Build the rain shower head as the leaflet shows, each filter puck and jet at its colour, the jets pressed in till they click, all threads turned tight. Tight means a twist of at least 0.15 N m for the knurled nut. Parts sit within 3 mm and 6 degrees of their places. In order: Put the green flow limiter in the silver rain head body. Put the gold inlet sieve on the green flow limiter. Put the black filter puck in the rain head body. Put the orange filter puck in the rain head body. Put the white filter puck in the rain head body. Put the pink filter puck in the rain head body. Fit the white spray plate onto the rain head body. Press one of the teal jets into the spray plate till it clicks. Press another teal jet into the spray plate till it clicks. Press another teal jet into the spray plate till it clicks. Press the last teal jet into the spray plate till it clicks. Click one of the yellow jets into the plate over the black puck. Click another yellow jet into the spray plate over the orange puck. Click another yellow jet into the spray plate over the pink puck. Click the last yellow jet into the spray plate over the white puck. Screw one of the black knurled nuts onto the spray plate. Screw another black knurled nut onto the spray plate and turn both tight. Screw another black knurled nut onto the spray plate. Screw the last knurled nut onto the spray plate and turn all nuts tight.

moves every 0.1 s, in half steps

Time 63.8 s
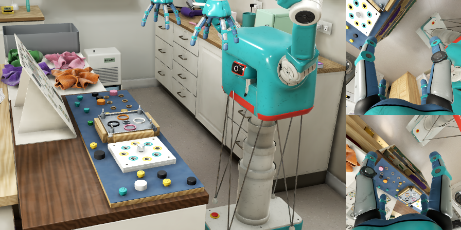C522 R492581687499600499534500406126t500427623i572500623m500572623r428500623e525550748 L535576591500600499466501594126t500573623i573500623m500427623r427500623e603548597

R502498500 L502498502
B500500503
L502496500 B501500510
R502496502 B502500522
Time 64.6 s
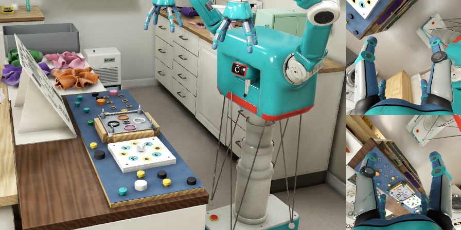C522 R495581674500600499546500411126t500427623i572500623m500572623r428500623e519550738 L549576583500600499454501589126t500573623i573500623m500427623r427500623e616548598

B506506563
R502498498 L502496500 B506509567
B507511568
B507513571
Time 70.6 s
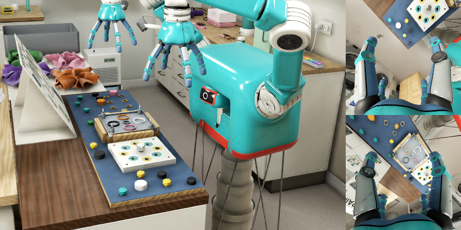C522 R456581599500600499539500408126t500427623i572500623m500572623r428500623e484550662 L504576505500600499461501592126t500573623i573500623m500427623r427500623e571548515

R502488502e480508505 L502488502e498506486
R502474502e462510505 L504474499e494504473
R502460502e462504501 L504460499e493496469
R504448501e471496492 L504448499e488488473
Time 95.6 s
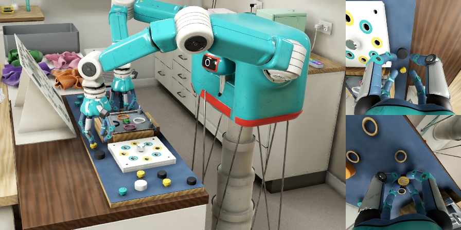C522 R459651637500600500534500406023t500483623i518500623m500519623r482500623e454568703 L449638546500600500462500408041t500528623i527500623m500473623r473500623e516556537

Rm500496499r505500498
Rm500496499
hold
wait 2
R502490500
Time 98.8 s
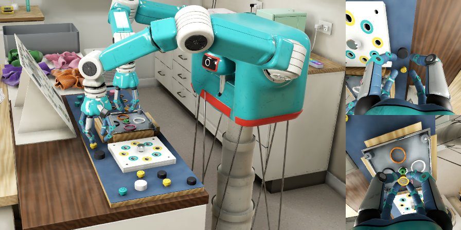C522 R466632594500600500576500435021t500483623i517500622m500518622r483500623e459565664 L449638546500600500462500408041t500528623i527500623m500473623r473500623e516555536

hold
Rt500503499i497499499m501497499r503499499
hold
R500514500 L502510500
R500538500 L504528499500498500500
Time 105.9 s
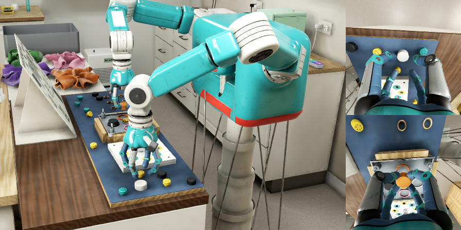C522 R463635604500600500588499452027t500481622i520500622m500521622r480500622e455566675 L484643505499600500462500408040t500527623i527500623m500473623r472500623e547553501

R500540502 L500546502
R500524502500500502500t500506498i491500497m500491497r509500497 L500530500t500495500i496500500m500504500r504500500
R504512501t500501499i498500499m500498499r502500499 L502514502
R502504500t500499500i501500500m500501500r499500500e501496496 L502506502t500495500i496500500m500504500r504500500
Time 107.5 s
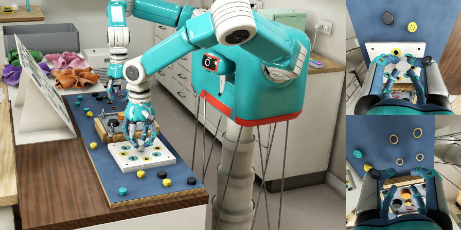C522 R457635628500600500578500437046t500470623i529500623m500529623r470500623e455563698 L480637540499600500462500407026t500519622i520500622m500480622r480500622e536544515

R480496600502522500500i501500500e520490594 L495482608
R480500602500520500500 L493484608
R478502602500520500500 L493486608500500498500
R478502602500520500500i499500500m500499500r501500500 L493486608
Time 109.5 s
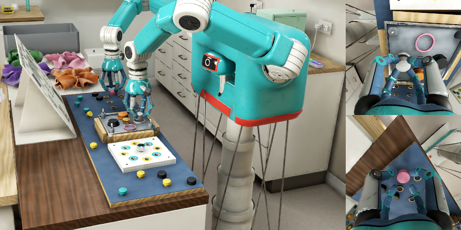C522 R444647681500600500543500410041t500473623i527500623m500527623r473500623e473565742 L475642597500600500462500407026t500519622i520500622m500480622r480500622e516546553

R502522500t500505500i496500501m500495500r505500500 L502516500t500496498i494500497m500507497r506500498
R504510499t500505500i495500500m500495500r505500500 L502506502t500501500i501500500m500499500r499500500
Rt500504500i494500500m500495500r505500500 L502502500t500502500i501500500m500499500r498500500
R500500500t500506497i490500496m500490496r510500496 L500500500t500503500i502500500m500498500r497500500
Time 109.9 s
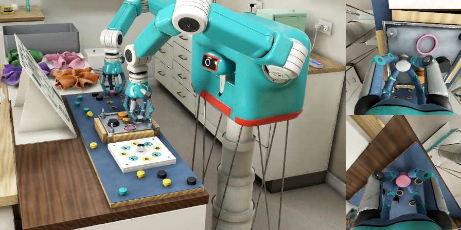C522 R445650681500600500543500410030t500478623i522500623m500522623r478500623e472567741 L476644597500600500462500407030t500521623i522500622m500478623r478500622e515547553

R500488500t500515493i479500489m500479489r521500489 L500492500t500504500i503500500m500497500r496500500
R502476500t500516492i478500488m500477488r523500488 L502482502i504500500m500496500r497500500
R507468479500494500500t500513495i483500492m500482492r518500492 L502474502t500503500i502500500m500497500
R515470449500488500500t500513494m500482491r519500491 L502472500t500502500i502500500m500498500r498500500
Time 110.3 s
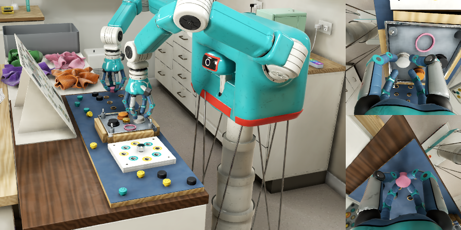C522 R446645678500600500546500411026t500480622i519500622m500520622r480500622e472566741 L476640597500600500462500407038t500525623i525500622m500474623r475500622e516546553

R521472422500484500500t500512494r518500491 L503468481t500502501i502500501r497500501
R523474408500484500500t500511495i484500493m500483492r517500492e456490436 L506462459m500499500
R526474401500484500500i485500493m500485493r516500493 L511462438t500501500m500499500
R528476399500484500500t500510495i486500493r515500493 L515466421t500501500i501500500
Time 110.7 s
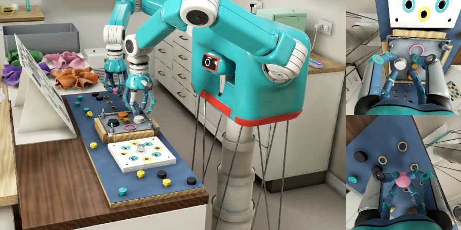C522 R450641661500600500555500416026t500480622i520500622m500520622r480500622e464564728 L477634589500600500462500407040t500527623i527500623m500473623r473500623e520541546

R526478399498482500500i487500494m500486494r514500494 L516476413
R526480401498482500500t500509496 L515486411
R526482401500484500500t500510496e472492407 L515492409
R526482401500484500500 L515494409
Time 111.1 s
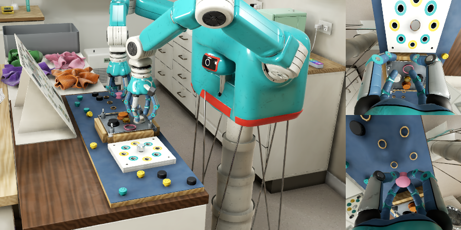C522 R456637637500600500566500425027t500480622i520500622m500520622r480500622e456563709 L480631567500600500462500407041t500528623i528500623m500473623r473500623e528538531

R528482399498484500500 L515496409
R528482401498484500500t500509496i488500495m500487494 L513498409
R526484403500484500500r513500494 L514502413
R526484399500482500500i489500495m500488495r512500495e504498402 L515504419
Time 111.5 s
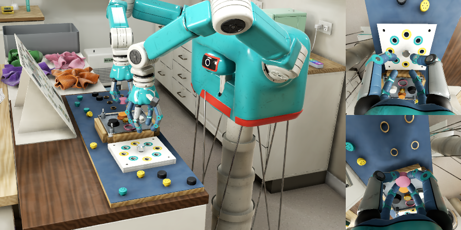C522 R462634615501600500575500434027t500480623i520500622m500520622r480500622e454564688 L483631548500600500462500407041t500528623i528500623m500473623r473500623e536539518

R528488399498482500500t500508496e511500397 L513506434
R528490401498484500500 L509508450498500502500
R525490406498484502500 L506506471
R524492412498484502500t500509496i488500495r513500494 L503500490
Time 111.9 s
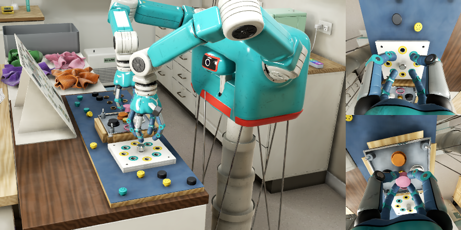C522 R467632596500600500582500443027t500480622i520500622m500520622r480500622e458565667 L485633539500600500462500407041t500528623i528500623m500473623r473500623e541541512

R521496424498482500500t500510496i487500495m500486494r514500494
R516500443500484500500i487500494
R510500468500488500500
R506498487m500487494
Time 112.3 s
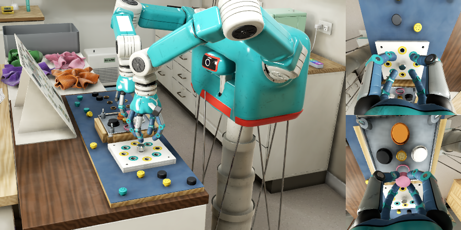C522 R470632583500600500588500453027t500480622i520500622m500520622r480500622e462568655 L485633539500600500462499407041t500528623i528500623m500473623r473500623e541541512

Rt500509496i488500495m500487495r513500494
hold
R500498502t500508496i489500495m500488495r512500495
R500516502e500504498
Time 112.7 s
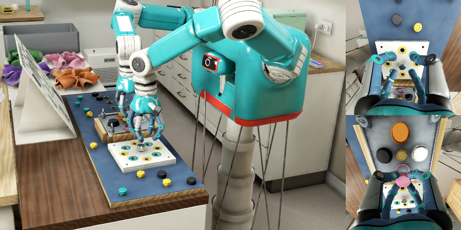C522 R470632583500600500588500453027t500480622i520500622m500520623r480500622e462568654 L485633539500600500462499407041t500528623i528500623m500473623r473500623e541541512

R500542502i490500495m500489495e499518494
R502546502i489499496m500488495
R502532502 L502498500
R502516502t500504499i495500498m500495498r505500498
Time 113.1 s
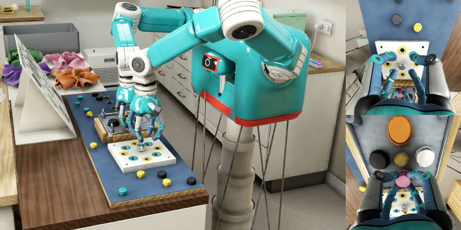C522 R470641583500600500588500453027t500480622i520500623m500520623r480500622e462572654 L485633539500600500462499407041t500528623i528500623m500473623r473500623e541541512

R502508502t500499500i500500499m500501500r499500500
Rt500498500i502500500m500502500r498500500
Rt500497500i503500500m500503500r497500500
R502492500t500496500i504500500m500504500r497500500
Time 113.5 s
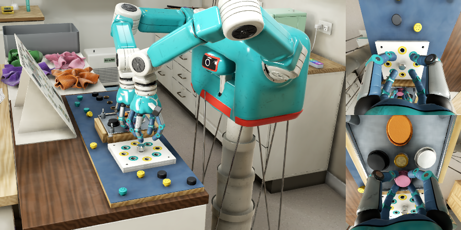C522 R470642584500600500588500453033t500477623i522500623m500523623r477500623e462572654 L485633539500600500462499407041t500528623i528500623m500473623r473500623e541541512

R502482500t500496500i505500500m500505500r496500500
R502474500t500497500r496500500
R500472502t500501500i500500501m500499500r501500500 Lt500498500i498500500m500501500r501500500
R486470518i498500500 L495498519t500495500i495500500m500504500r504500500
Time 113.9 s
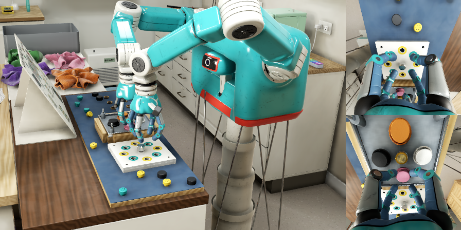C522 R470637584500600500588500453038t500475623i526500623m500526623r474500623e462570654 L485633539499600500462499407040t500527623i527500623m500473623r473500623e541541512

R467468539t500511496i483500494m500483494r517500494 L486500542
R450468560t500503500i496500500m500496500r503500500e478478560 L481504553t500498500i498500500m500501500r502500500e465498535
R440470571t500509496i486500494m500486494r514500494e478478570 L485510551t500490496i486500494m500513495r514500495
R436474574t500496503i505500503m500505503r495500503 L491508534t500498500i498500500m500501500r502500500
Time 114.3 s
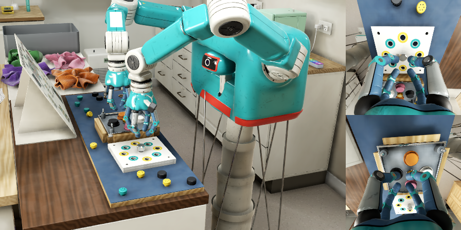C522 R458631596500600500588500453018t500483620i514500620m500514619r486500619e458566666 L481635549500600499462499407024t500519621i518500621m500481621r482500621e535541519

R434480576t500497503 Lt500502501i502500501m500499501r499500501
R434490576t500496503
R434498576 Lr497500501
R434510576e493504564
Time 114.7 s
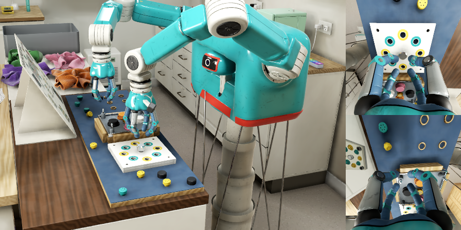C522 R443630613500600500588500453030t500478624i521500623m500521623r479500623e454566682 L481635550499600499462499407032t500523623i522500623m500477623r478500623e534541520

R434520576
R438524572
R443526567
R453524555
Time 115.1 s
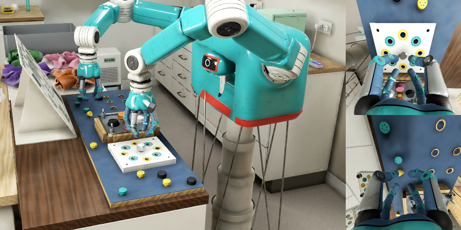C522 R430636628500600500588500453030t500478624i521500623m500522623r478500623e453569694 L481635550499600499462499407032t500523623i523500623m500477623r478500623e534542519

R466522541
R481512523
R495504509
hold
hold
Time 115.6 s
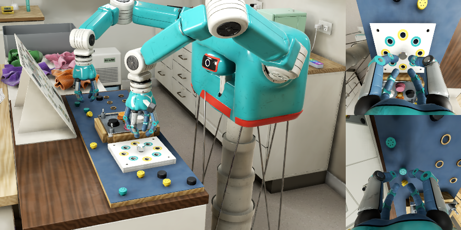C522 R426639632500600500588500453030t500478624i521500623m500522623r478500623e453572698 L481635550499600499462499407032t500523623i523500623m500477623r478500623e534542519

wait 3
R502496498
hold
R502496500
hold
hold
L502508502
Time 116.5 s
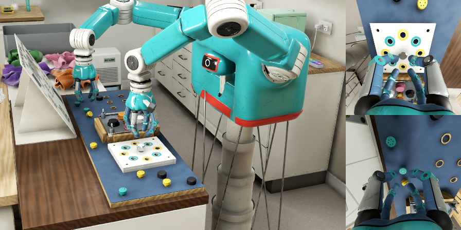C522 R426639631500600500588500453030t500478624i521500623m500522623r478500623e453572697 L481635550499600499462499407032t500523623i523500623m500477623r478500623e534542519

L502526502
L502536500
L502538500
L502536500
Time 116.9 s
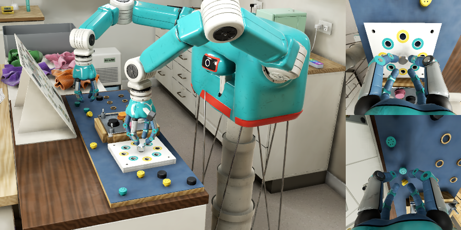C522 R426639631500600500588500453030t500478624i521500623m500522623r478500623e453572697 L481642550500600499462499408032t500523623i523500623m500477623r478500623e531545520

L502530502t500498500i499500500m500501500r501500500
L500520502t500495500i490500500m500509500r509500500
L500510502t500494500m500510500r505500500
L502504500t500494500i495500500m500504500r505500500
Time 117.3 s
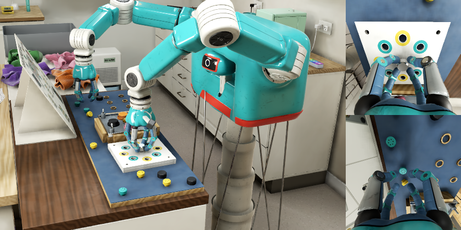C522 R426639631500600500588500453030t500478624i521500623m500522623r478500623e453572697 L481647550500600499462499408025t500520623i519500624m500481623r481500623e529548520

L502500500t500495500i501500499m500499500r505500500
Lt500491495i484500492m500515493r514500493
Lt500479486i467500477m500532478r530500479
Lt500472478i458500464m500541464r538500466
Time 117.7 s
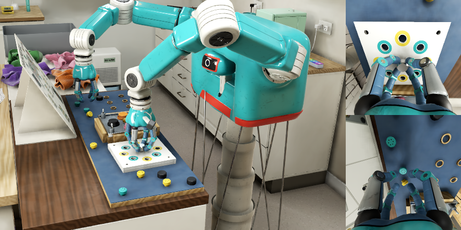C522 R426639631500600500588500453030t500478624i521500623m500522623r478500623e453572697 L480648550499600499462499408019t500515623i518500623m500483623r485500623e529548520

Lt500479486i465500475m500534475r531500477
L502490502r530500478
L502480502
L502466500r530499478
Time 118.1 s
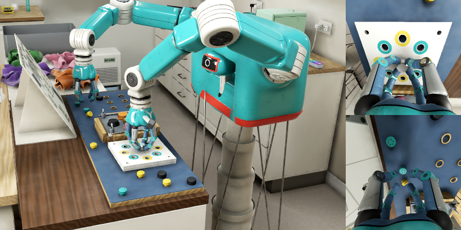C522 R426639631500600500588500453030t500478624i521500623m500522623r478500623e453572697 L481646550500600499462499407018t500514622i517500623m500483623r486500622e529547520

L502456500
L502448502t500477484i462499471m501537471r533499474
L502446502t500475481i459499466m501540466r536499469
L499442508t500472478i457499460m501542460r538499464
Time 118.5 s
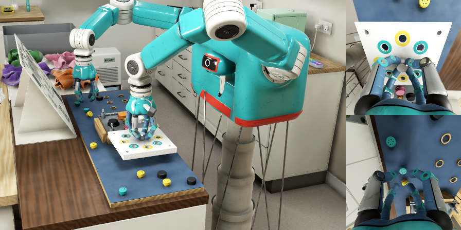C522 R426639631500600500588500453030t500478624i521500623m500522623r478500623e453572697 L481637550499600499462499407018t500514622i517500623m500483623r486500622e533542519

L495436519500502500500i457499460r538499464
L488444544i457499460r538499464
L480464570i457499460m501543460r538499465
L474480585500502498500i457499460m501543460r538499465
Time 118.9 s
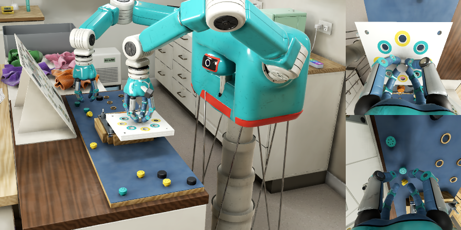C522 R426639631500600500588500453030t500478624i521500623m500522623r478500623e453572697 L478627558499600499461499408017t500514621i517500623m500483623r486500622e532538525

L470488589i457499460m501543460r538499465
L472492589502502500500i457499460m501543460r538499465
L472496589i457499460m501543460r538498465e461506568
L474500587500502500500i457498460m501543460r538498465e464510570
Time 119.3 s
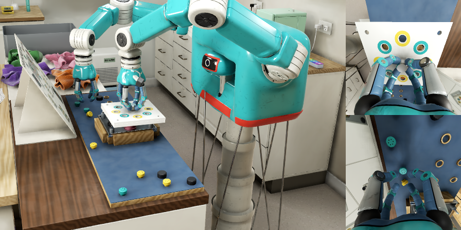C522 R426639631500600500588500453030t500478624i521500623m500522623r478500623e453572697 L471626577500600500460500408017t500514621i517500623m500483623r486500622e523540538

L473502581500504500500i457498460m501543459r538498464
L479506566i457498460m501543459r538498464
L484508547500502502500i457498460m501543459r538498464
L494506527i457498460m501543459r538498465
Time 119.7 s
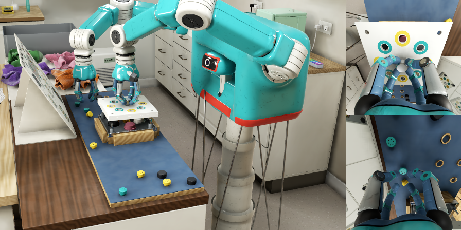C522 R426639631500600500588500453030t500478624i521500623m500522623r478500623e453572697 L466628592500600500458500409017t500514621i517500623m500483623r486500622e517544550

L500500512i457498460m501543459r538498465
Lt501473479i457498460m501543459r538498465
Li457498460m502543459r538498465
Li457498460m502543459r538498465
L500502500500500498500i457498459m502543458r538498464
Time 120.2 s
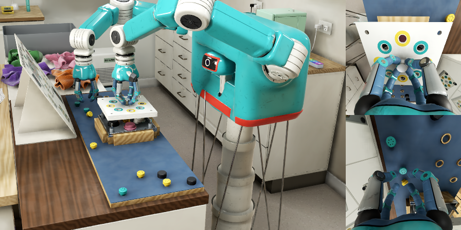C522 R426639631500600500588500453030t500478624i521500623m500522623r478500623e453571697 L465628593500600500458500409017t500514621i517500623m500483623r486500622e517544551

L498512498501500494500i456498459m502543458r538498465
L498518500t501473480i456498459m502543458r538497465
L500516500t501473480i456498459m502543458r538497465
L502514500t501473480i457498459m502543458r538497465
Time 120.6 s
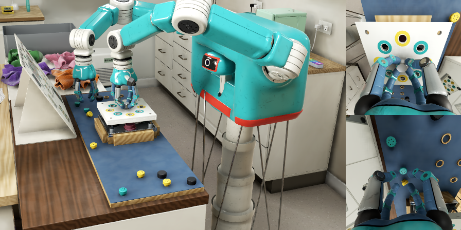C522 R426639631500600500588500453030t500478624i521500623m500522623r478500623e453572697 L465632593503600500458501409017t500514622i517500623m500483623r486500622e515548551

L504516501t501473480i457498459m502543458r537497465
L502516502t501474480i457498459m502543458r537497465
L500516500t501474480i456497459m502543458r537497465
L500514500t501474480i456497459m502543458r537497466
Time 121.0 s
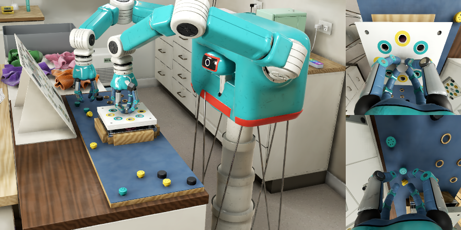C522 R426639631500600500588500453030t500478624i521500623m500522623r478500623e453571697 L465636593503600500458501409017t500514621i517500623m500483623r486500621e514550551

L502512500t501474480i457497460m502543458r537497466
L500506500t501474480i457497461m502542459r537497466
Lt501474480i457497459m502543458r537497466
L500496500t501474481i456497459m502543458r537497466
